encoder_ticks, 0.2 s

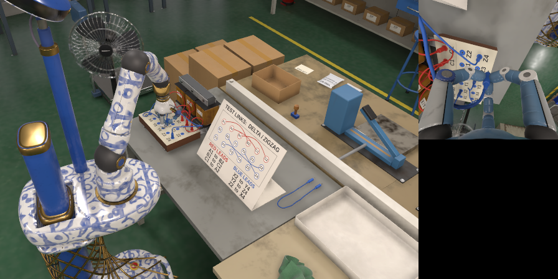R joints -37 28 18 111 -15 39 -115, 335 347 162, 5 4 -100, -100 0 -5, 8, tips 0 -14 132, 9 5 131, -9 6 132. Torso joints 585. Base. Camera 55 -1132 1359, 24 72 -65, 95 -30 1
1623,2363,2255,3316,1878,2496,735,8,0,-14,132,9,5,131,-9,6,132,585,0,0,2048

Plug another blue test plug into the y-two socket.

1574,2399,2234,3208,1870,2518,825,0,0,-10,130,6,3,129,-3,2,128,585,0,0,2048
